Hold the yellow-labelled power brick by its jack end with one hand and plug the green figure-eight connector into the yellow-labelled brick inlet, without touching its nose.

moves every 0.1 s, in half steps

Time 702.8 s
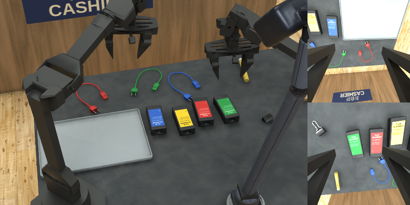C542 R552734545502600499401502489066 L478702527499600498401499489066

R500474500503500505500 L498490499503500499470
R497474497505500506500 L500500508503502499500
R490476493508500509500 L504516522501504498500
R477496487513498506500 L509540545501508496500
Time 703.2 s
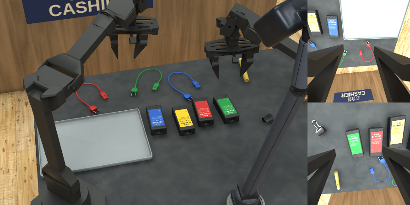C542 R552733545502600500401502489066 L478703528499600498400499491043

R463520478515496505500 L515562567502512494500
R453520471520496504500 L518574585502514492500
R447520469521494507500 L520574596505516491500
R446520471523496507500 L521576601505516491500
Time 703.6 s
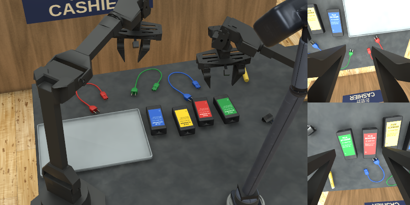C542 R545740542501600509401502487066 L482716541502600498400502500036

R448526473523496507500 L523576601507516492500
R446522477522496509500 L523576601507516490500
R444516478524496510500 L523576601507516490500
R444514478524496512500 L522576603505516489500
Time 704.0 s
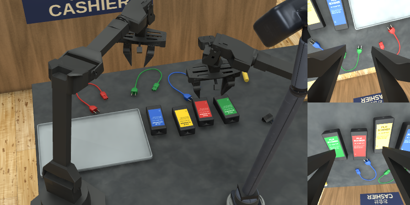C542 R537746538499598520401502485066 L485730555506600498401506510036

R444514478524496512500 L522576605505516489500
R446518477524496510500 L522576603507518492500
R453530477523496507500 L521576601507518492500
R457536478523496507500 L522578597507518492500
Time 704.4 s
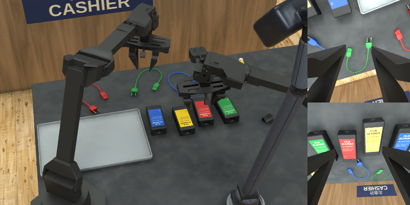C542 R530753535496595531401501483066 L489745570509600498402510520036

R457538478523496507500 L523580595507516490500
R462542482523496507500 L521582594505516489500
R465544483521496507500 L521582593505516489500
R470528489520496508500 L520576584505516491500
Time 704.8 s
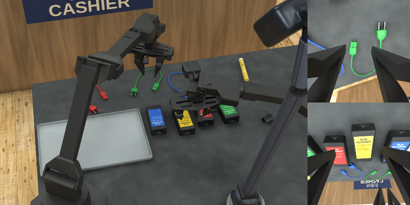C542 R525761532493591541402501481066 L493761583513599497405514529036

R475506492519496512500 L519566575505514491500
R482490497517496512500 L515548559506512494500
R489482496513496510500 L512530543506508494500
R490466497509498511500 L507510531
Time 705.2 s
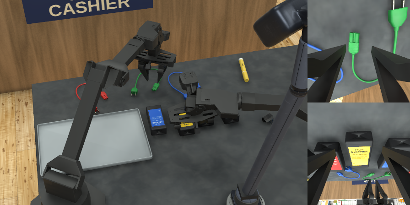C542 R523768531492588547402502479066 L495772590515599496408516535036

hold
R492448500505500512500
hold
hold
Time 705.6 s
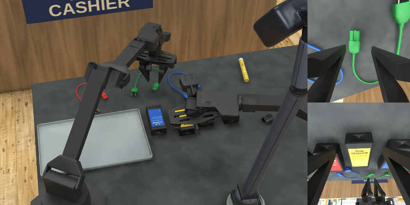C542 R523769531491587548402502479066 L495774591516599496408516535036

R491450501 L501480511505500497494
R488468511503502509500 L508484513
R487492523 L517490514505502497500
R484510531504504508500 L522498515508502496500
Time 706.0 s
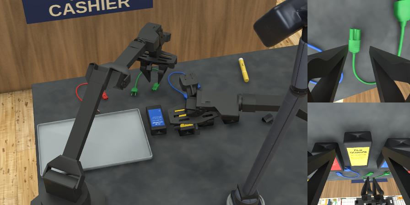C542 R522769532490587549402501479066 L496775592516599496408516536030

R486530538504506508500 L524506516
R489526534 L524510512507502498500
R489510528504506508500 L519510506503502499500
R488494517 L514500502503502499500
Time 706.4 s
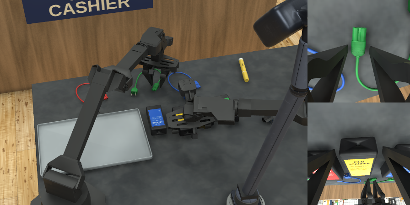C542 R522776536491586550402501481066 L498779592516599496408517536030

hold
hold
R492474506 L510490503
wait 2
R492474506502500507460 L510490503505502497470
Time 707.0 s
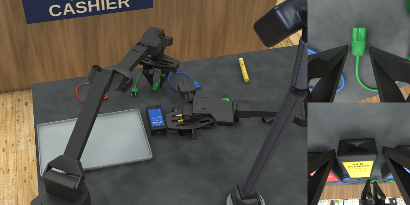C542 R522778536492586550402501482066 L498779592516599496408516536030

R492474506502500507460
R494474506502500507460
R494474506503502505460
R496474505503502505490
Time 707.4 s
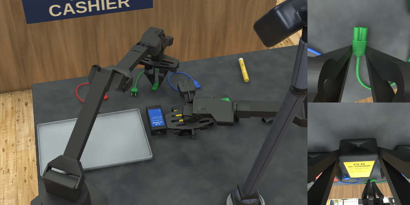C542 R521778536491586550402500481050 L498779593516599496408516536017

R496474505503502505490
R494476505502500507490 L508488500503500499500
R497486503501500504500 L511476499501496498500
R501498503500500500500 L511464497499492497500
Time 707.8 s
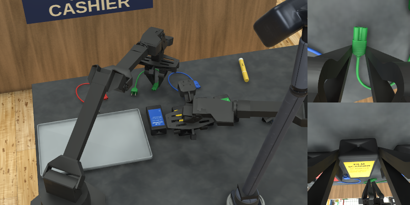C542 R521778536491586550402500482050 L498779593516599496408516536017

R506512500499502497500 L517450486492484500500
R509522499497502495500 L526438477486480498500
R511524499 L536440465482476498500
L545446457480474498500
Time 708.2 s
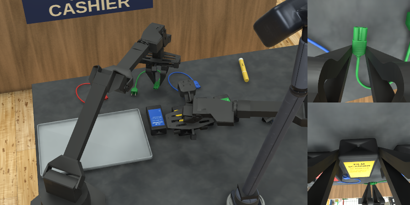C542 R521778536491586550402500482050 L499774589516598489405519524017

L550454455479474500500
L554458456479474500500
L554454454482474498500
L555448452482474498500
